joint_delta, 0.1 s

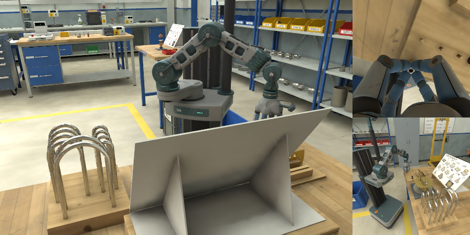R joints 18 -106 43 83 0 54 159, 230 408 41, 0 0 -100, 33 -94 0, 10, tips 0 -15 156, 14 0 156, 0 14 155, -15 0 156. Torso joints 575. Base. Camera 1393 470 561, -86 -35 -37, -37 93 -2

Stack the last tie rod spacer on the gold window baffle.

R500500501500500499500490t500514492i477500486m500478487r522500486 B500500500
